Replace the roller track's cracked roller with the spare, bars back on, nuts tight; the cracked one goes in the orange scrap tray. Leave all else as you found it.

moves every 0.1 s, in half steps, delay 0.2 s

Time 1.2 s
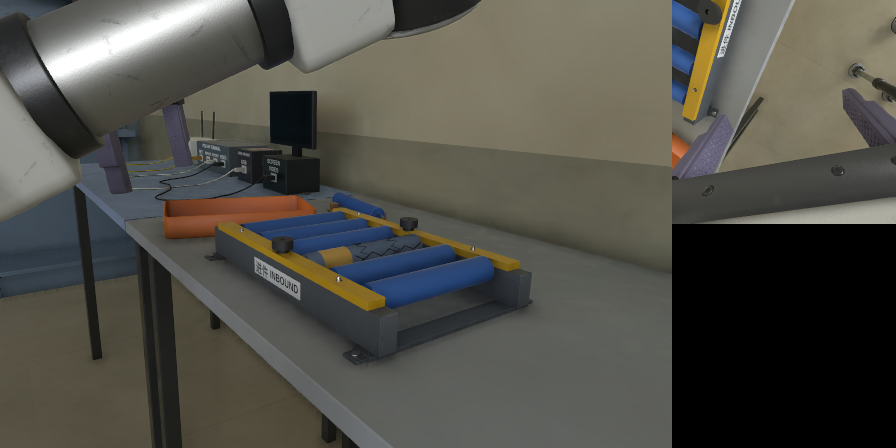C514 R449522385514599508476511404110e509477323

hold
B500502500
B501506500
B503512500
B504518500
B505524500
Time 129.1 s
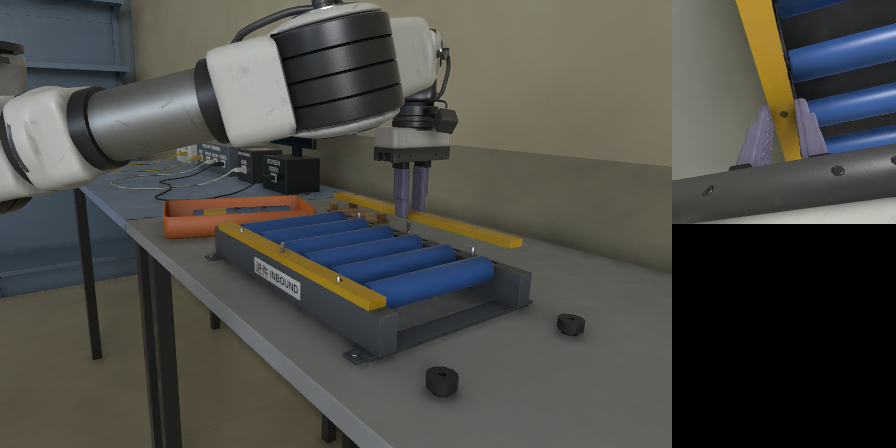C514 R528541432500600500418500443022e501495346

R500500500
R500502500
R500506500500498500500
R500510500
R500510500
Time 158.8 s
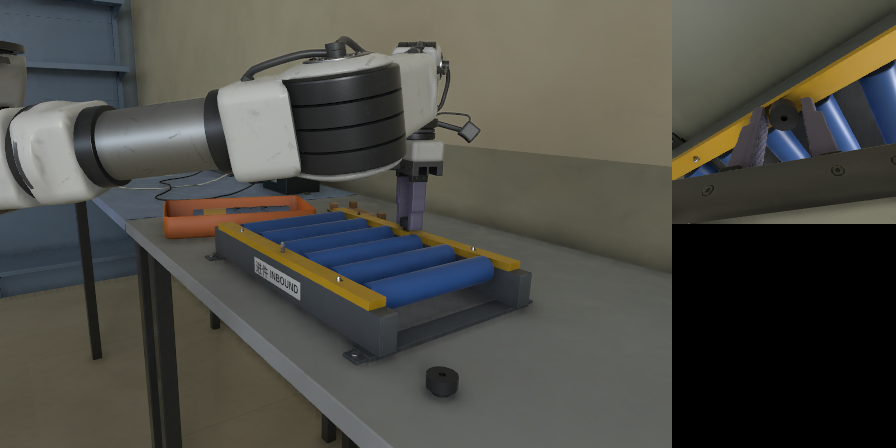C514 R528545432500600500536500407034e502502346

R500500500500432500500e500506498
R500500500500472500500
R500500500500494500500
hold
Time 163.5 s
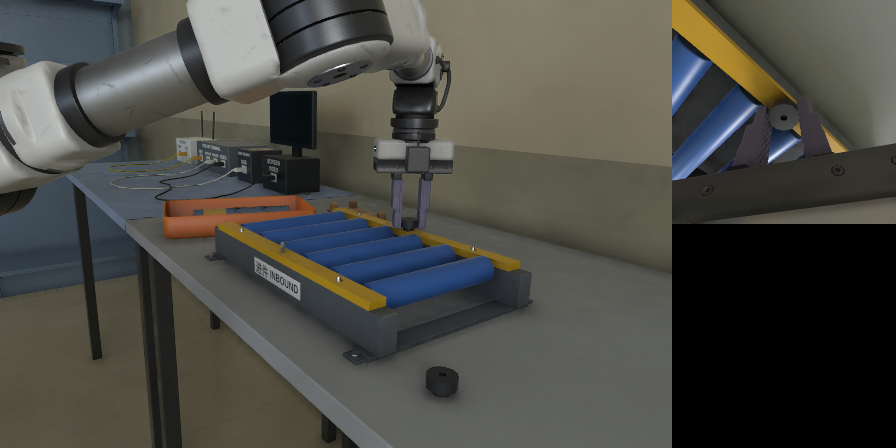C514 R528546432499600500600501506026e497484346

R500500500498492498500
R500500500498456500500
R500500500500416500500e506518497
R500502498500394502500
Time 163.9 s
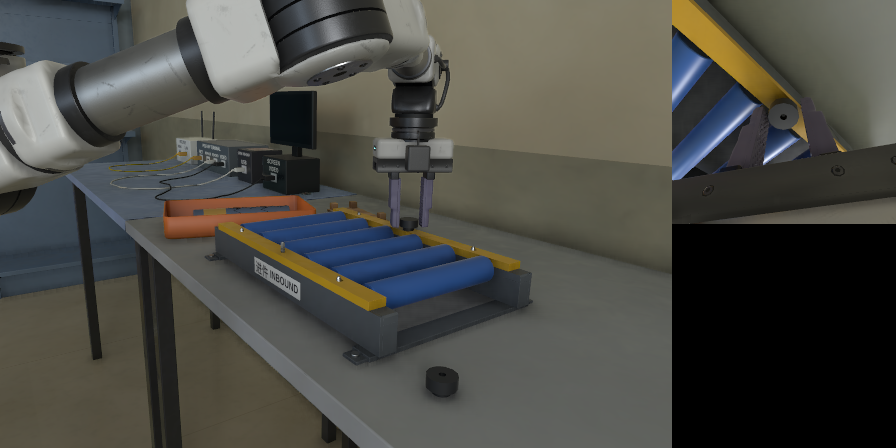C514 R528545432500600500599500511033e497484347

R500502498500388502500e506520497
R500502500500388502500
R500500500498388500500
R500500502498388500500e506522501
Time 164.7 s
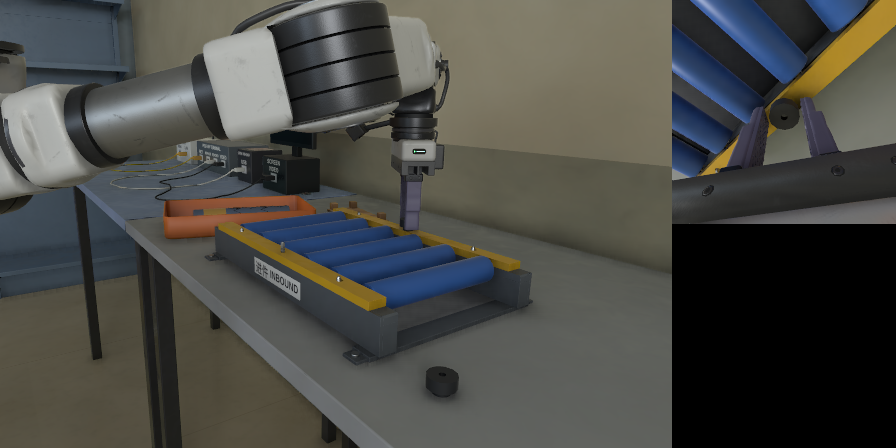C514 R528545431500600500487500599033e500494346

R500500500500388500500
R500500500498388502500e504512504
R500500500498386502500
R500500500498386500500e502512500
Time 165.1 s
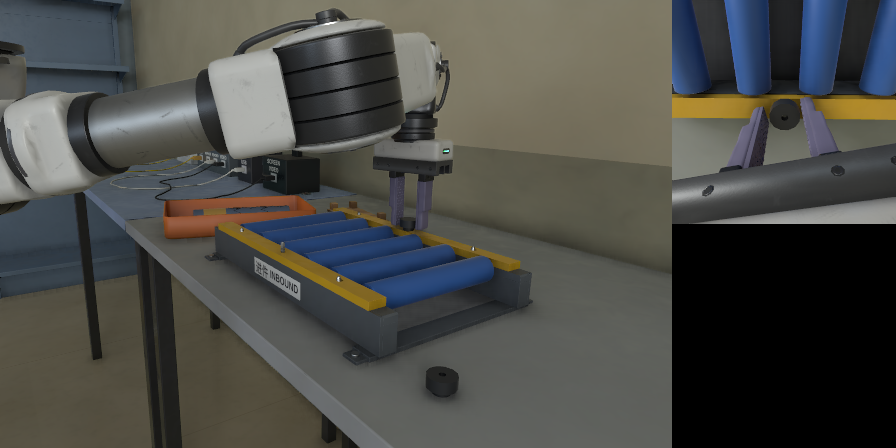C514 R528545431500600500419500559033e501497346

R500500500500388500500
R500500502500388502500e502510502
R500500502498388502500
R500500500498388500500e502508502
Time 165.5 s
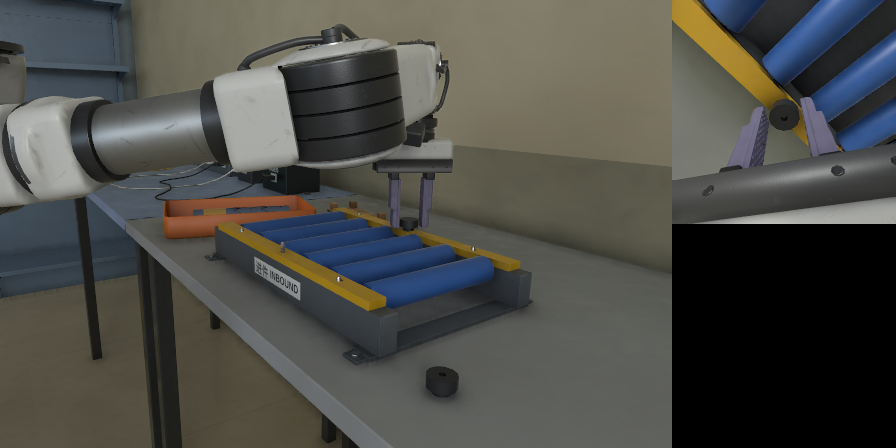C514 R528545432500600500402500480033e502500346

R500500500500388502500
R500500500500388502500e502510502
R500502500500388502500
R500500500500388500500e500506498
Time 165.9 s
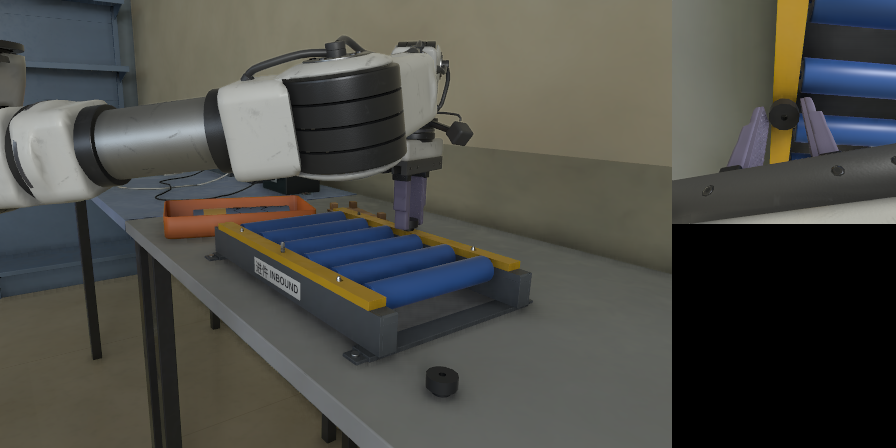C514 R528545432500600500448500415033e502503347

R500500500500388500500
R500500500500388500500e500506498
R498500500498388502500
R500500500498388502500e500506500
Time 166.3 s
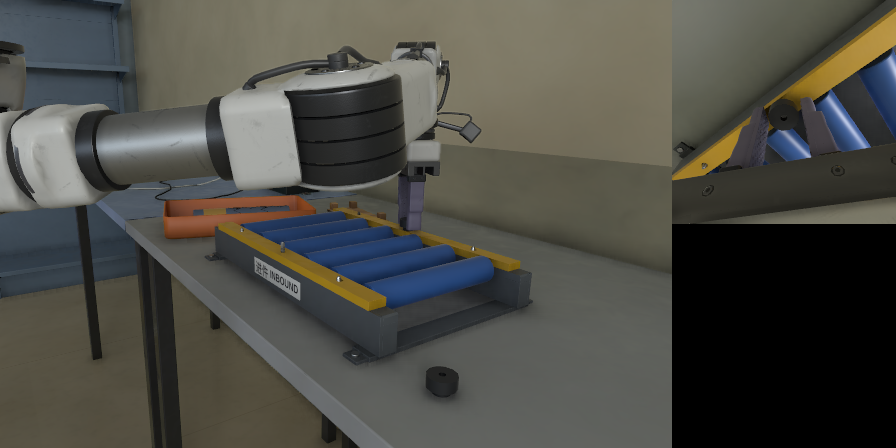C514 R528545432500600500526500404033e502505347

R500500500500394502481
R500500500500432500500
R500500500500472500500
hold
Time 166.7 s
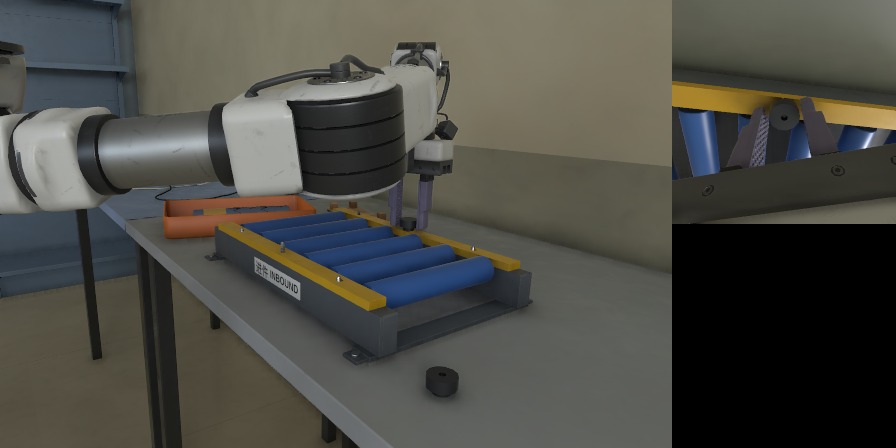C514 R528545432500600500586500449033e503506347

hold
hold
hold
hold
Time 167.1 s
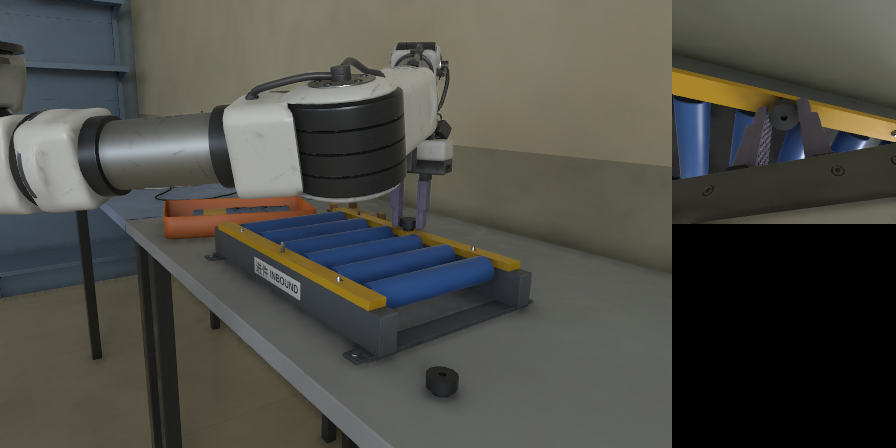C514 R528545432500600500589500454026e503507347

hold
R500500500500528500500
R500500500500558500500e496474496
R500500500500570498500e493458489
R500500500500572498500
R500500500500572498500e496484496
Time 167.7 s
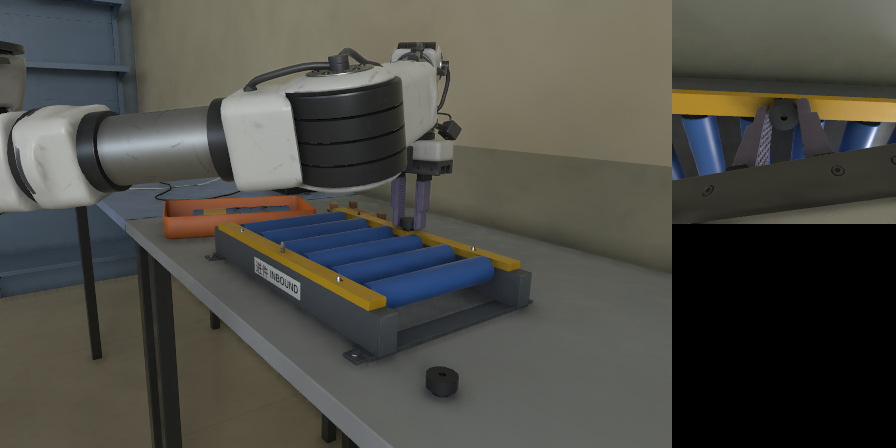C514 R528545432500600500574500432026e502505347

R500500500500570498500
R500500500500570498500
R500500500500572498500e498492498
R500500500500574498500
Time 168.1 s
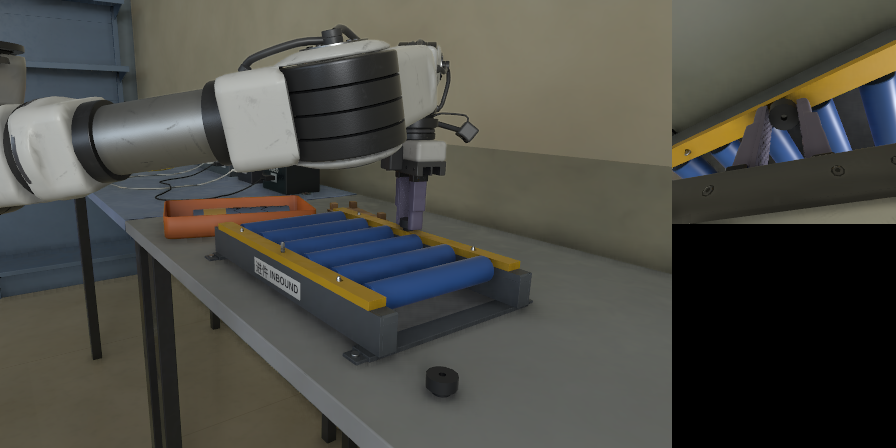C514 R528545432499600500531500405026e502500346

R500500500500570498500e498488500
R500500500500554498500
R500500500500488500500
hold
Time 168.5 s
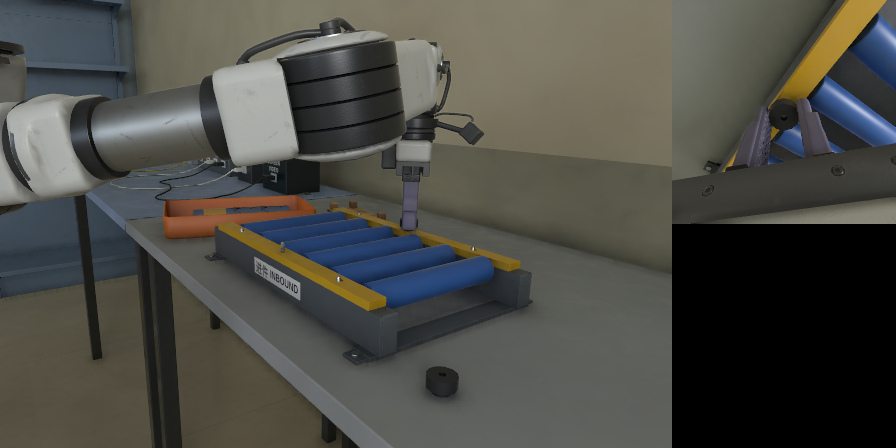C514 R528545432499600500483500401026e501499346

hold
hold
hold
R500500500500510500500
R500500500500524498514
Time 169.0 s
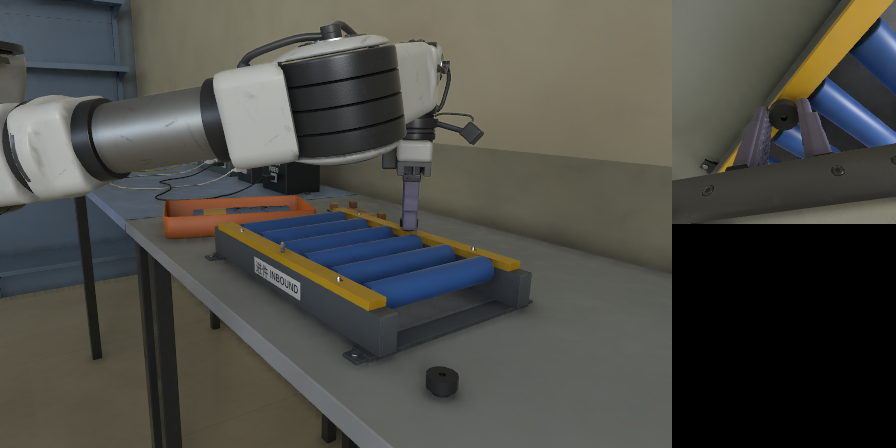C514 R528545432499600500491500400026e502500346

R500500500500524498500
hold
hold
R500496500
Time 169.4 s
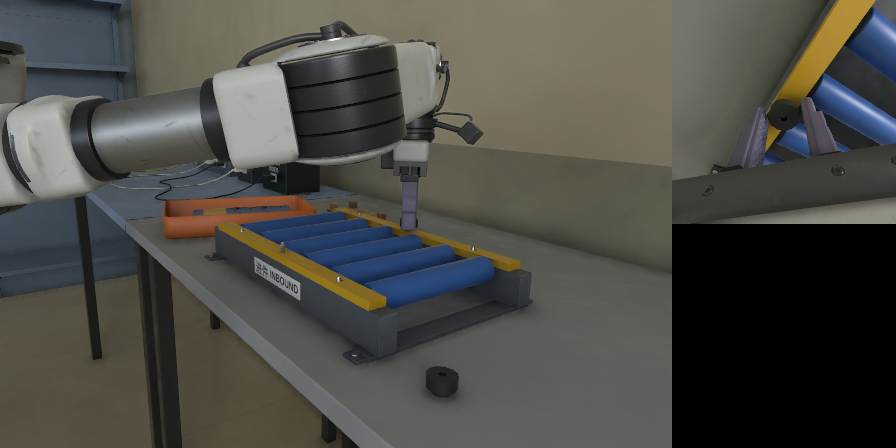C514 R528545432500600500481500402040e502500346

R500482500500502500500
R500468498e496478502
R499462488500496500500e495476493
R499466472500492500503e492482477
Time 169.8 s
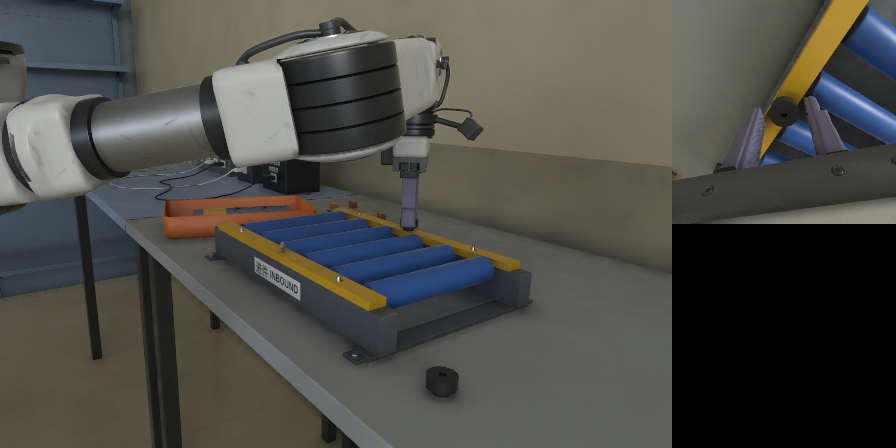C514 R528543432500600500479500402040e501499346

R498476441500488500500e487492446
R497488413500486500500e482500424
R496494397500484502500e475506409
R495498393500482502500e464492404
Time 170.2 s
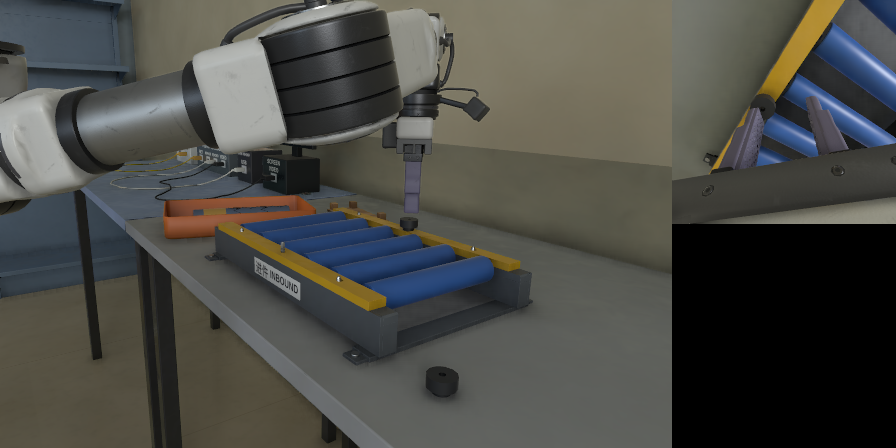C514 R528537423501600500486500401043e500495341

R495500391500482502500e453478405
R493502389498484500500e451490409
R495502389500484500500e451508413
R495502389500484502500e450518419
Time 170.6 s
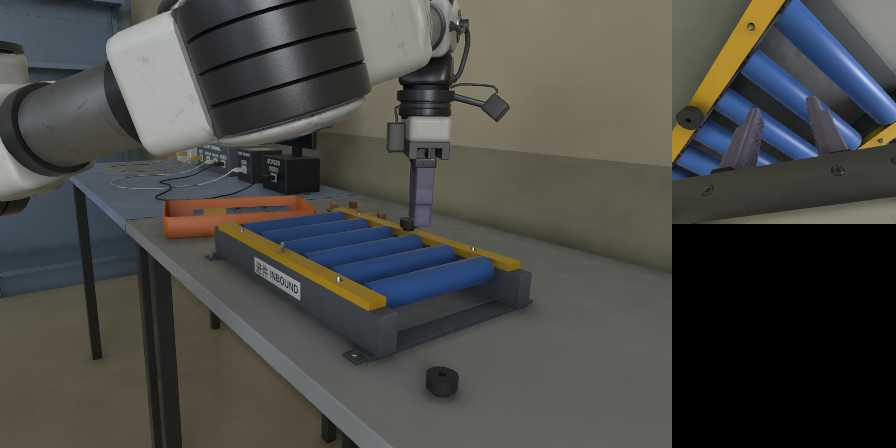C514 R527537400500600500498500400043e492494321

R495500389500484502500e439496423
R495500391498484500500e431478429
R495500389498484500500e432488435
R493502391500482502500e436512437
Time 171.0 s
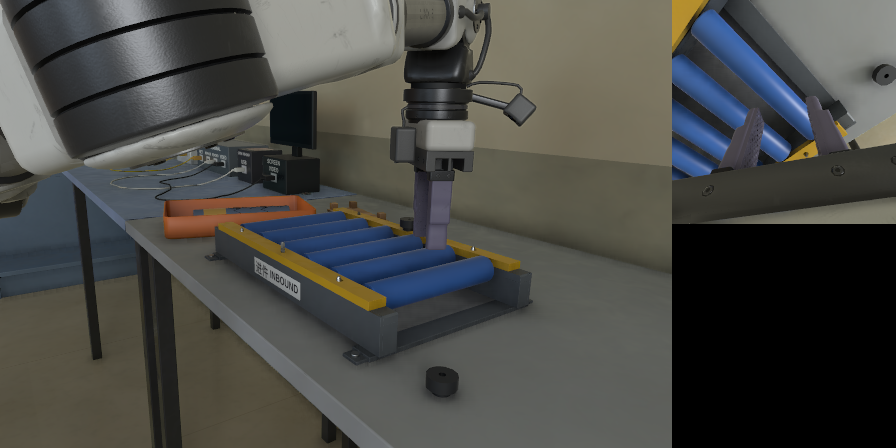C514 R526537377500600500510500401043e480495303

R495508393500482502500e439522444
R494518399500482502500e443528450
R496540423498484500500e456534461
R497558449498484500500e471538473
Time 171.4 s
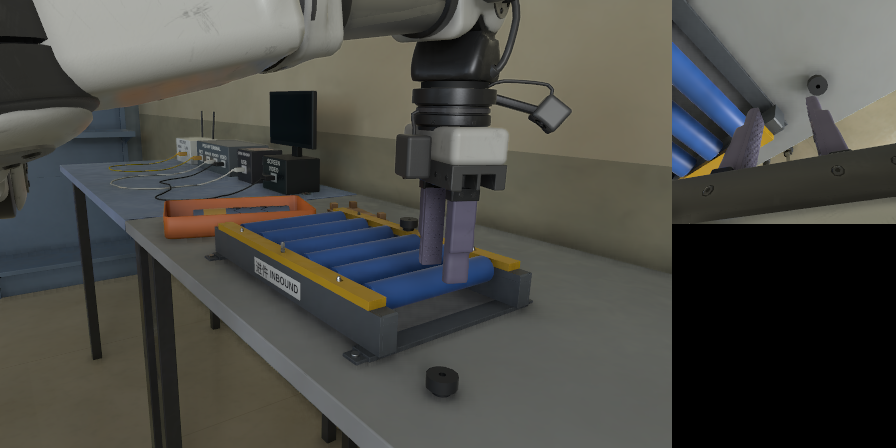C514 R525538354500600500523500403043e466496289

R500558476500488500500e487534487
R501546492500492500500e495522493
R500526500e500514498
Re498504498
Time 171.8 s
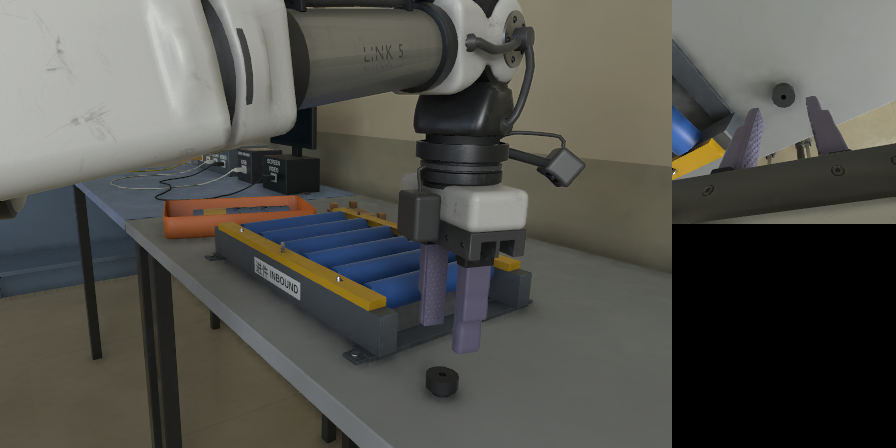C514 R524549344500600501533501405043e459503283

hold
hold
R498508500500496500500
R496518502500492500500
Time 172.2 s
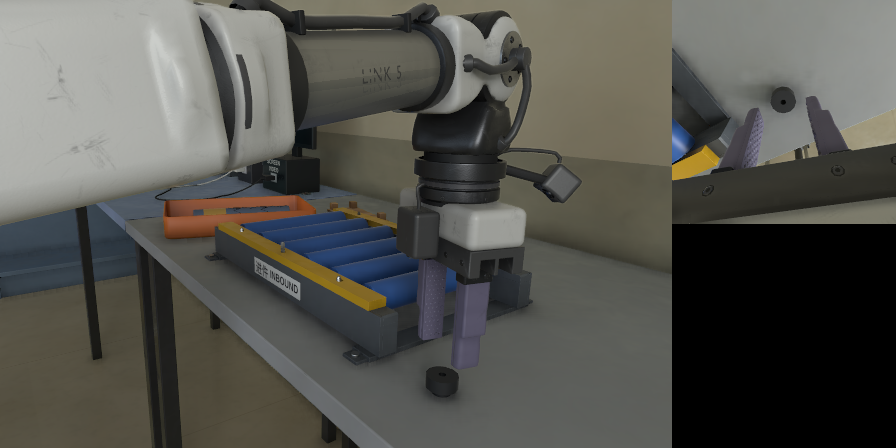C514 R524551344500600500534500406043e459505283

R498530502500488502500
R500534500500486502500
R500532500500490500500
R498524500
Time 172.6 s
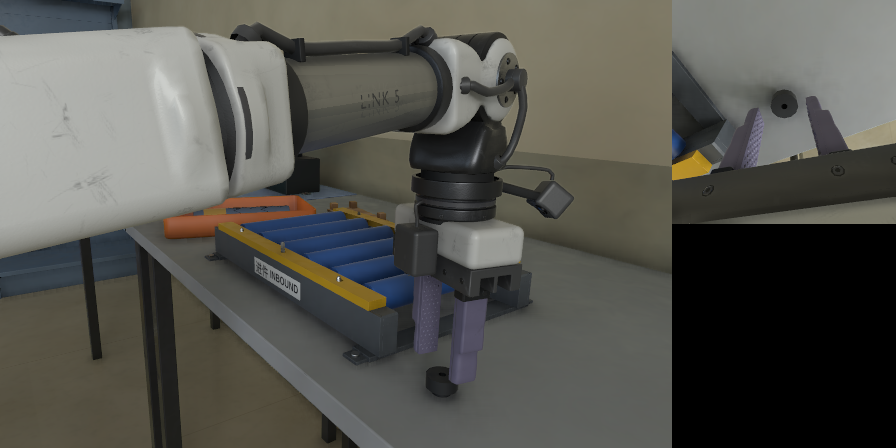C514 R524555345500600500540500408043e459507283

R498512500500498500500
R500504500
hold
R500500500500500500477
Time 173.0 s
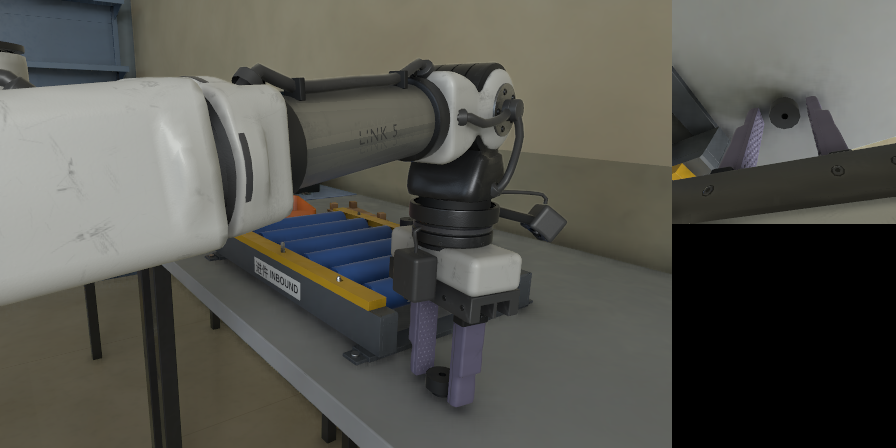C514 R524559345500600500543500410043e459510282

hold
hold
hold
hold
hold
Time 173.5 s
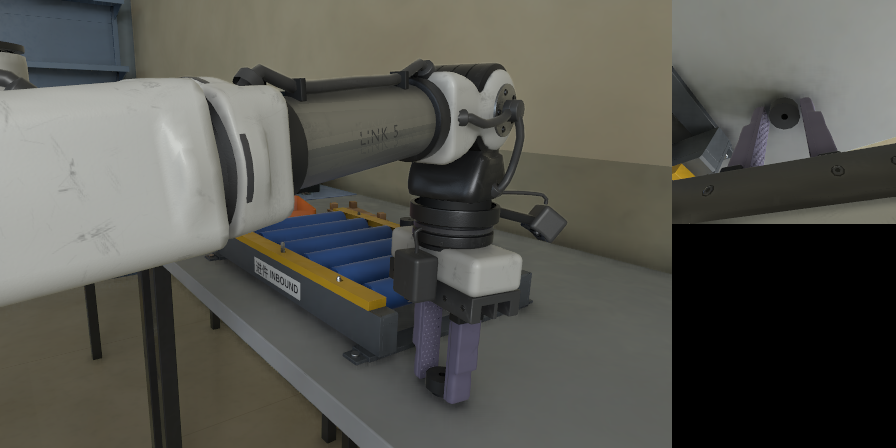C514 R524559345500600500543500410027e459510282

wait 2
R500482500500498500500
R500458500500492500500e500474502
R500430502500486500500e503460506
R497414506500480500500e505458509
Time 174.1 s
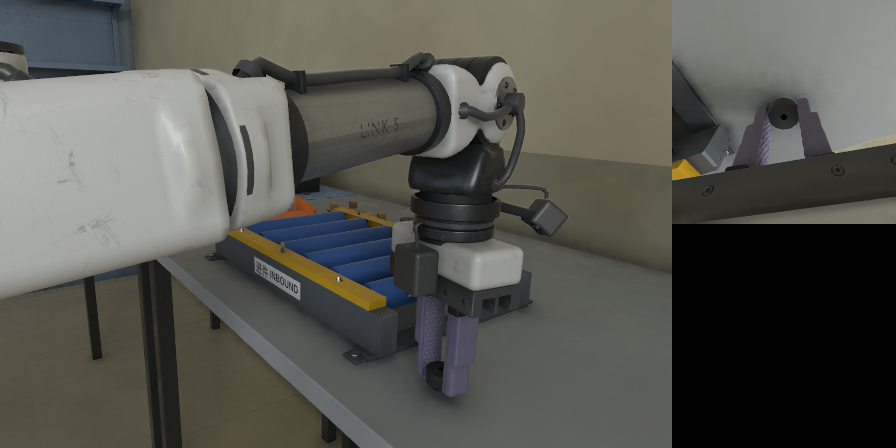C514 R524557345500600500544500410027e459510282

R486418521500476500500e507460511
R470436541500474500500e509468511
R453462566500474500500e515478514
R441482582500474500500e522484518
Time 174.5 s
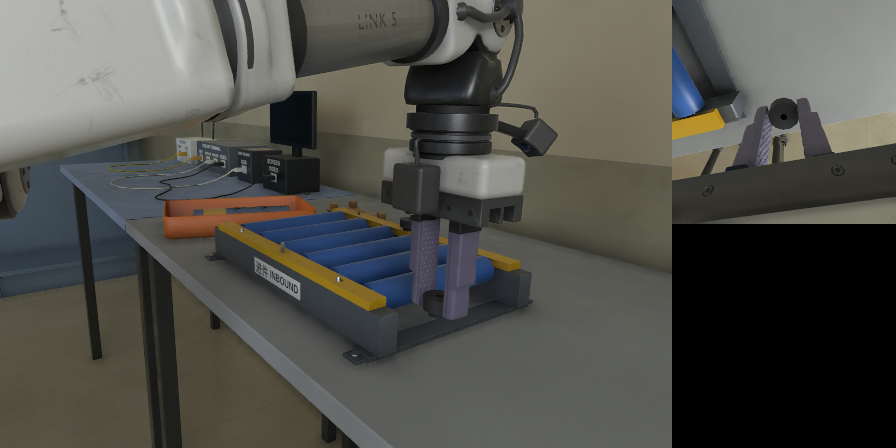C514 R521541347500600500558500418027e459501284

R434494592500474500500e530490523
R432498594502474502500e535490528
R432500594502476502500e541488534
R432500594502476500500e546488541
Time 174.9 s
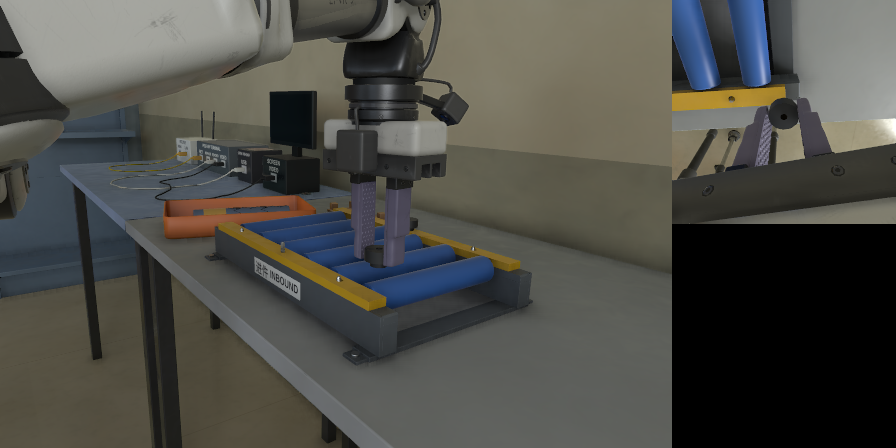C514 R509537365501600499572499431027e464497287

R432500594500474500500e551486549
R434500594500474500500e554482558
R437502590502476500500e552482562
R442508580502476500500e548486561
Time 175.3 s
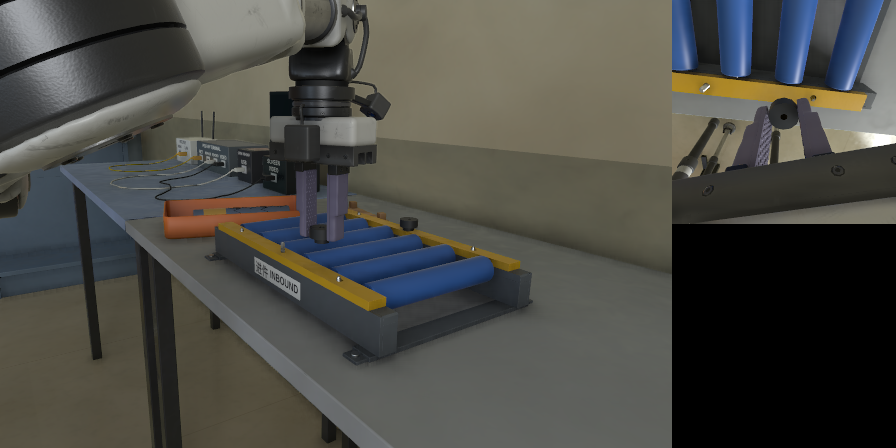C514 R494537384500600499584499446027e474494296

R458518556502480502500
R477524532500486502500
R491516513
hold
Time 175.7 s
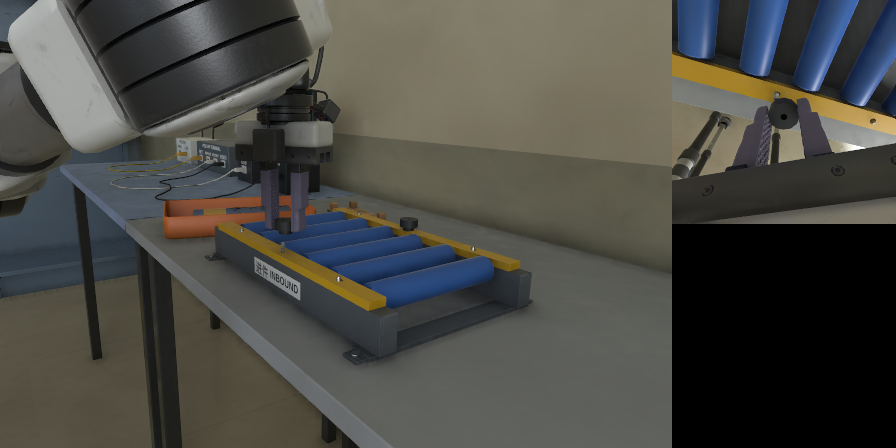C514 R484539399500600500591500459027e484491308

hold
hold
R502502500
R502506498
R502508498
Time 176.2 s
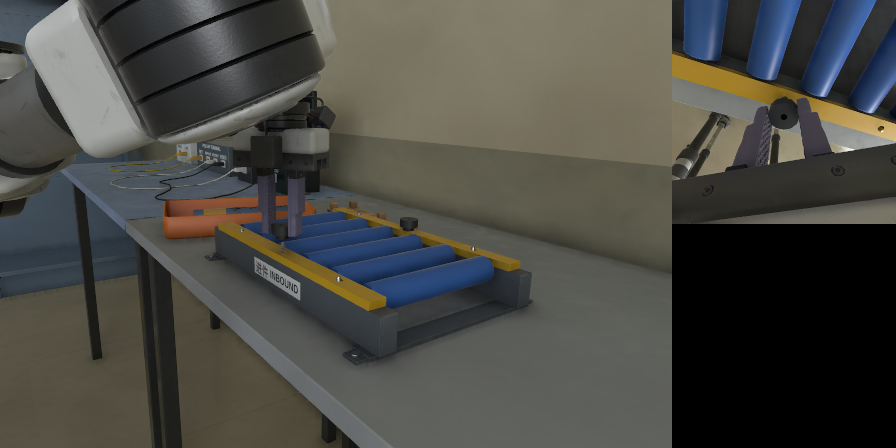C514 R483541400500600500592500461027e485492310

R502508500
R500508500
R500510500
R500514500
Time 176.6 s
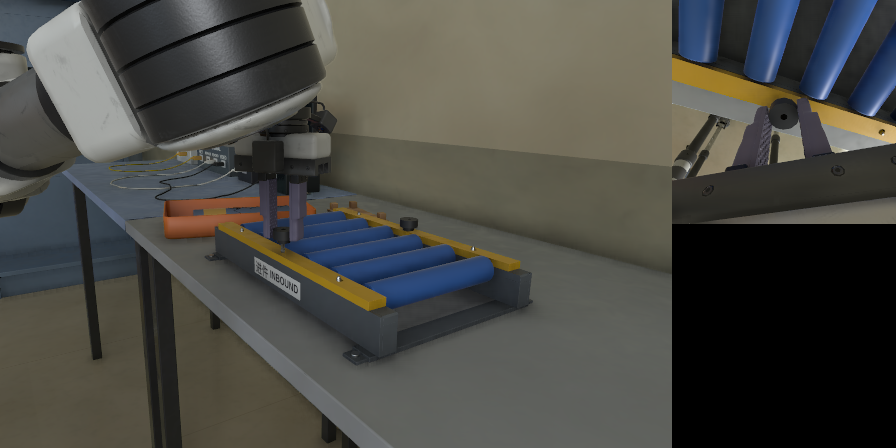C514 R483542400500600500592500461027e485493310

R500518500
R502502500
R500502500
hold
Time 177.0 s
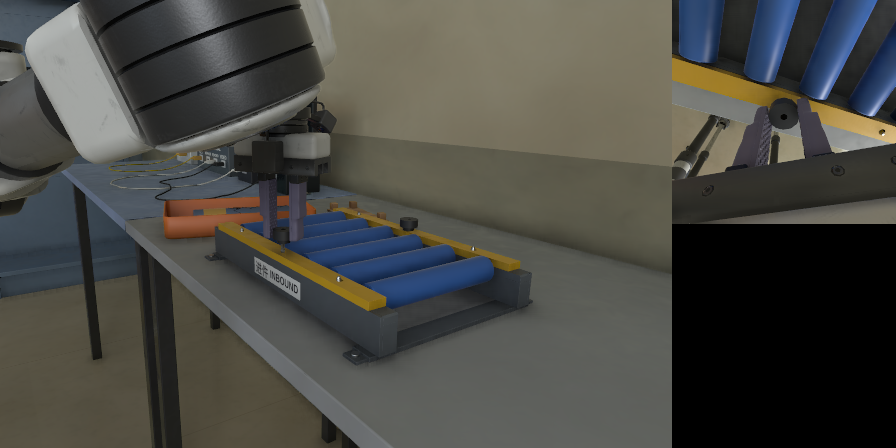C514 R483542400500600500592500461027e485494310

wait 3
R500504500
R500506500
R500508500
hold
hold
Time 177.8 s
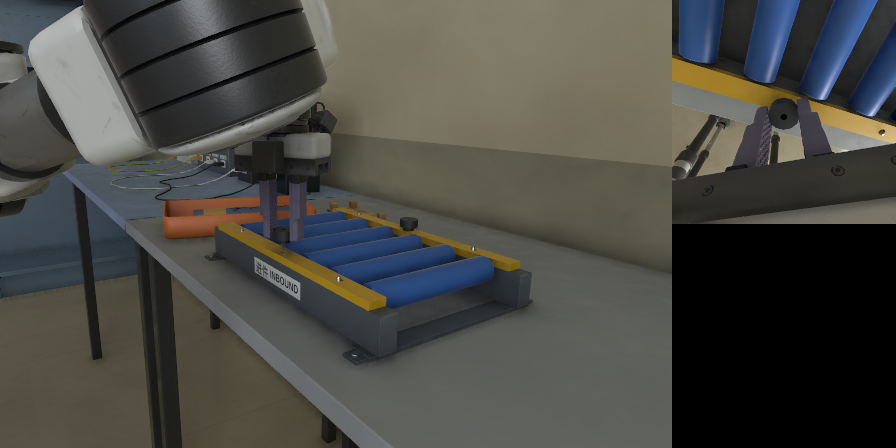C514 R483542400500600500592500461027e486494310

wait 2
R500506500
R498506500
hold
R500506502
R502506502
R502506500
hold
R502504498
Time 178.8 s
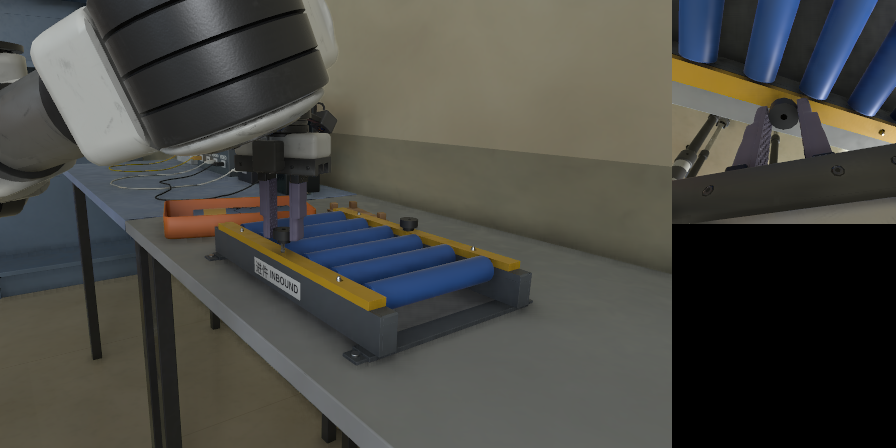C514 R483542400500600499592500461027e486494310

R502506498
R500506496
R498506498
hold
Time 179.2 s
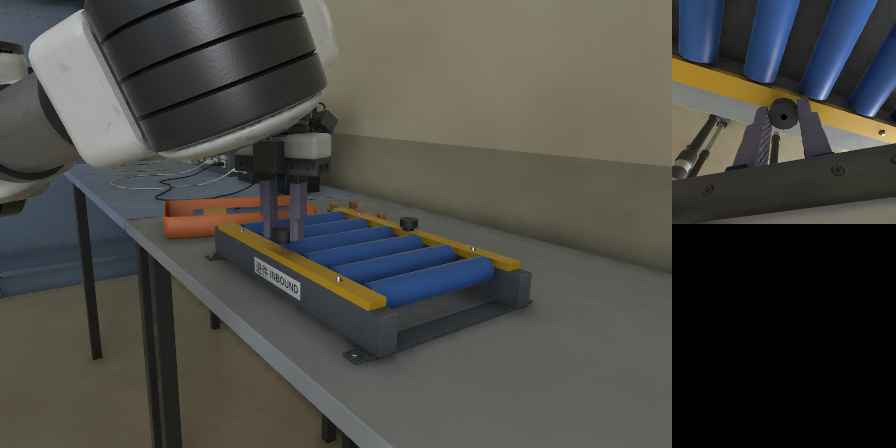C514 R483542400500600500592500461027e486494310

R496506498
R496506500
R496504502
R498506504
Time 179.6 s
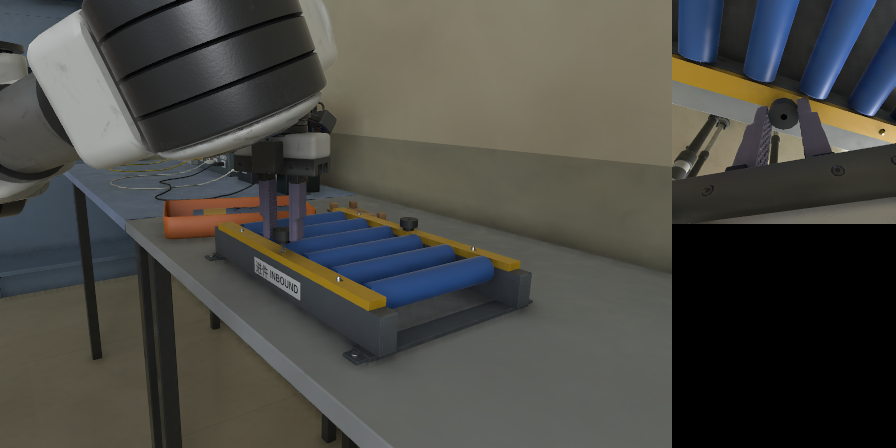C514 R483542399500600500592500461027e485494310

hold
R500502500
R500502500
R500504500
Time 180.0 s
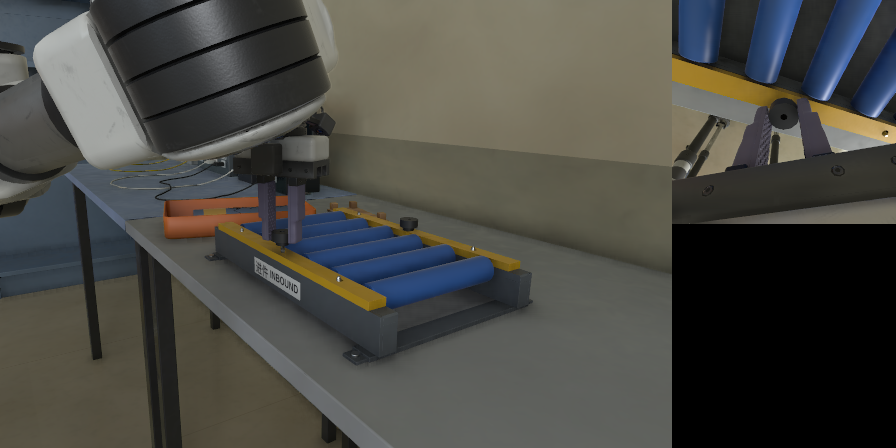C514 R483543400500600500592500461027e486494310

R500506500
R500506500
R500508500
R500508500
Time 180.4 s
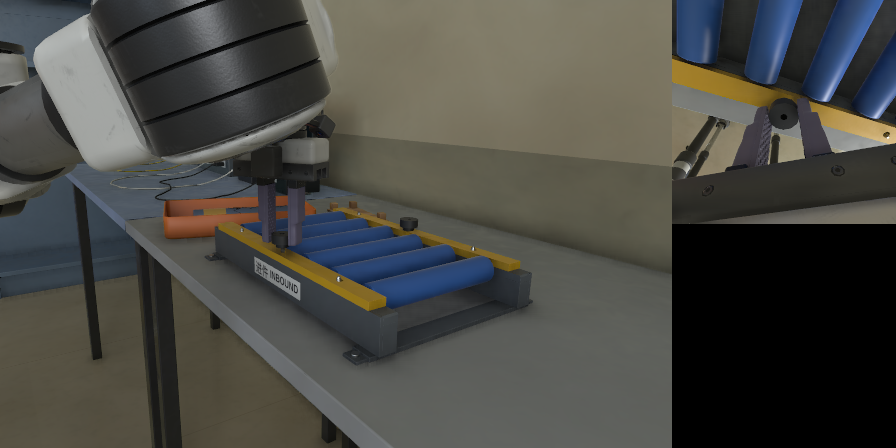C514 R483544400500600500592500461027e486495310

R500506500
R500508500
hold
R500510500
R500508500
hold
R500506500
hold
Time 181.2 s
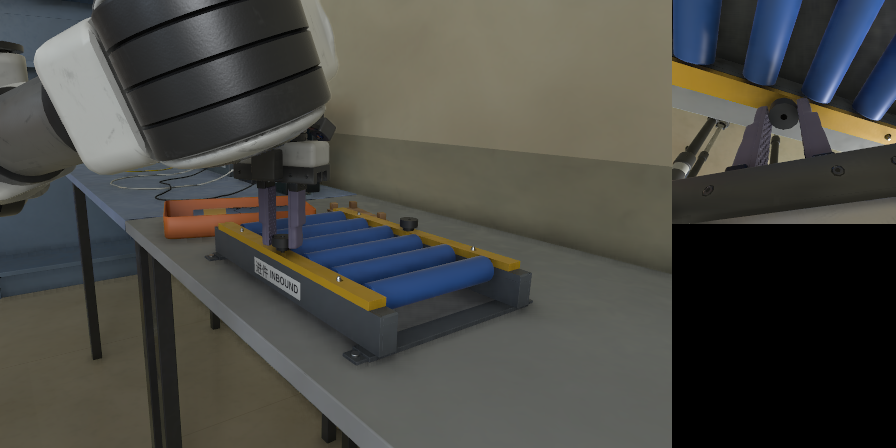C514 R483545400500600500592500461027e486496310

R500500500
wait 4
R500500500500544500505e494482499
R500500500500588500500e486462497
R502500500502606498500
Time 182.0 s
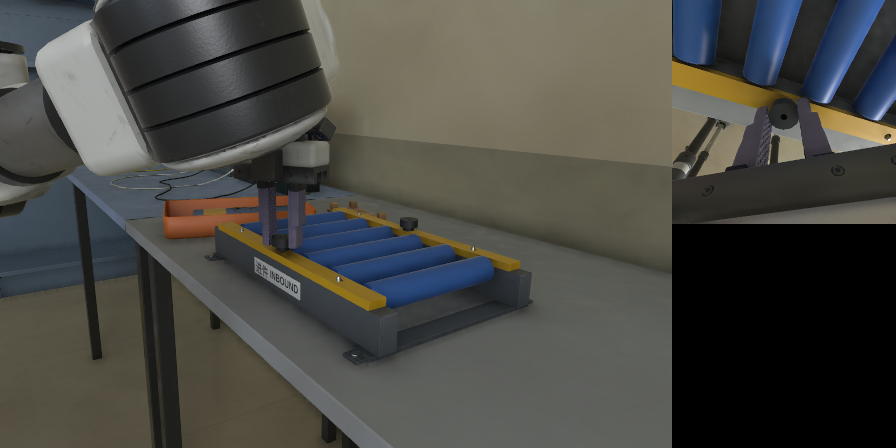C514 R483545400500600500591500458027e486496310

R502500500500606498500e480452496
R502502500500606498500e488470499
R502502500500608498500e494486499
R502502500500608498500e500500500
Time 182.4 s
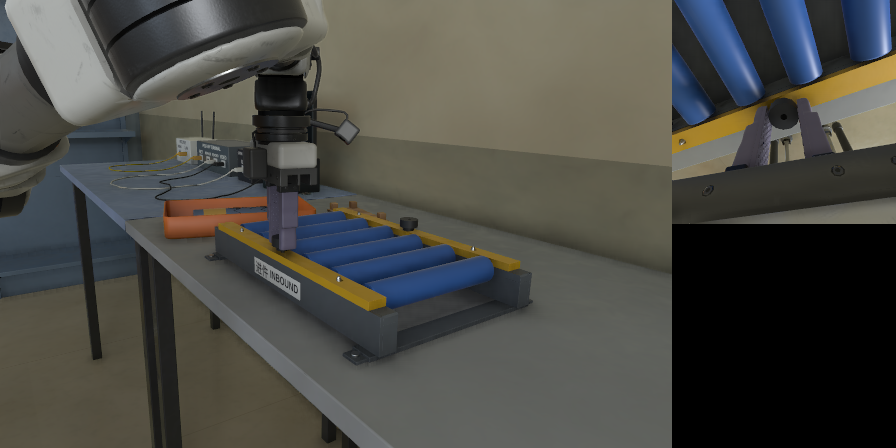C514 R483545400499600500537500407027e483487310

R502502500500608498500e500500500
R502502498500608498500e500504500
R502502498500608498500e498498500
R502502498498608498500e502502500
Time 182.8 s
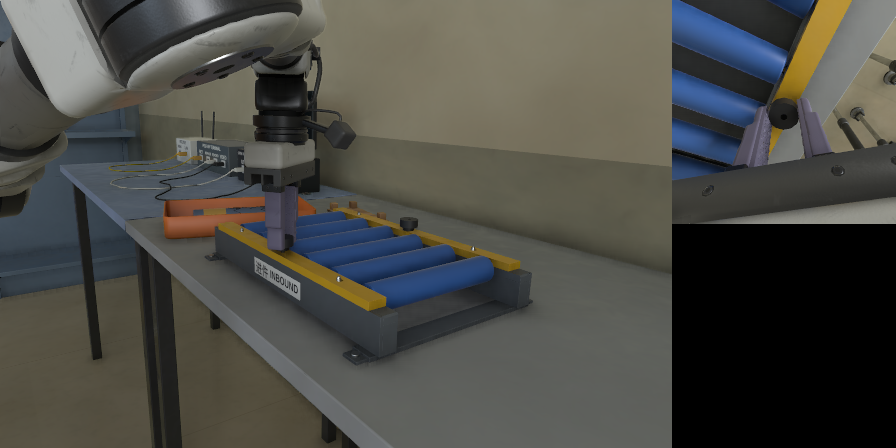C514 R483545400499600500460500408027e482486309

R502502498498606498500e500498502
R502502498498606498500e496488502
R502502498498608498500e498492502
R500502498498608498500e500496502
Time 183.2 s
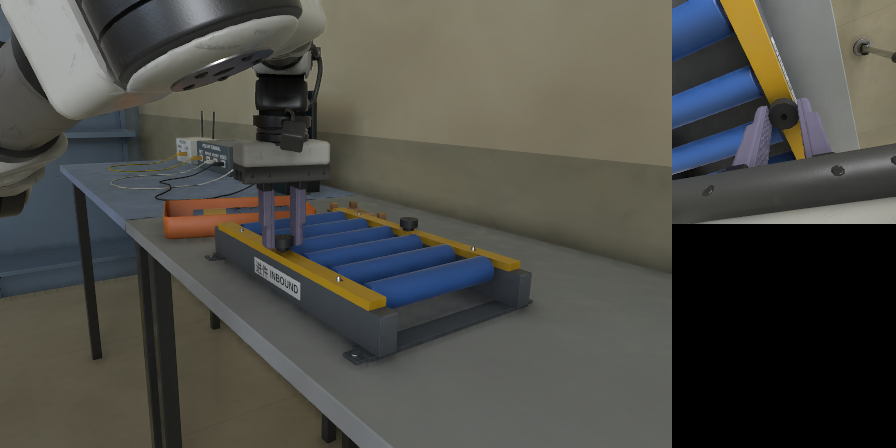C514 R483545400499600500407499463027e482486309

R500502498498608498500e502502502
R500502498498608498500e500496502
R500502498498608498500e502500502
R500502498498608498500e500494502
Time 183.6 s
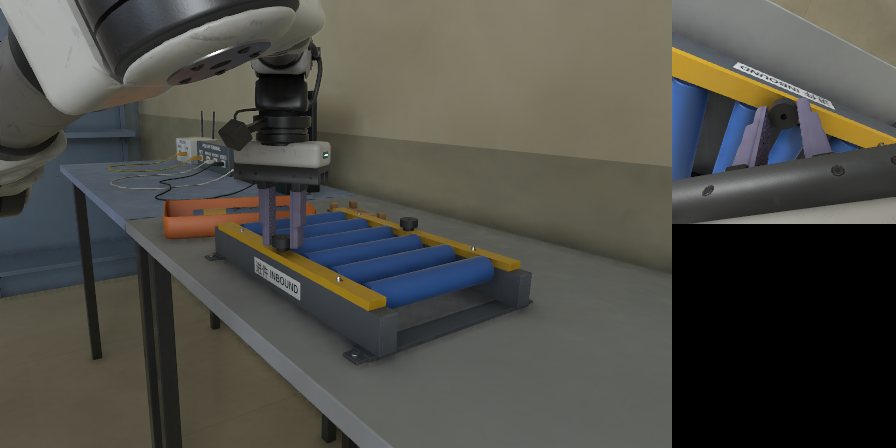C514 R483545400499600501408499540027e482486309

R500502498498606498500e502500502
R500502498498606498500e500496502
R500502498498608498500e502502504
R500502498498608498500e500496504
